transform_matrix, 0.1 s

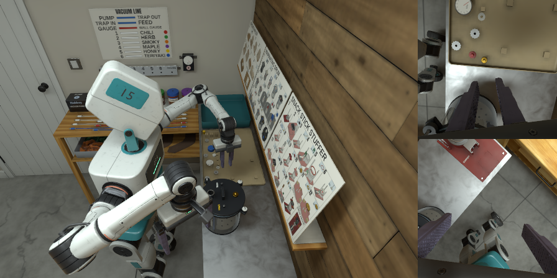R 359 -338 1295, 0 0 -100, -72 -70 0, 128. L 430 206 1038, 1 0 -100, 91 42 1, 31. Base. Camera 481 -702 1997, -11 75 -66, 99 15 -1
right matrix: 0.697 -0.718 0.000 0.359 -0.718 -0.697 0.000 -0.338 0.000 0.000 -1.000 1.295; gripper: 0.128
left matrix: -0.421 0.907 0.009 0.430 0.907 0.421 -0.002 0.206 -0.005 0.007 -1.000 1.038; gripper: 0.031
base: 0.000 0.000 0.000

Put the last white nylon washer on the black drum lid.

right matrix: 0.696 -0.718 0.000 0.359 -0.718 -0.696 -0.001 -0.338 0.001 0.001 -1.000 1.295
left matrix: -0.478 0.878 0.002 0.413 0.878 0.478 0.003 0.246 0.001 0.003 -1.000 1.007
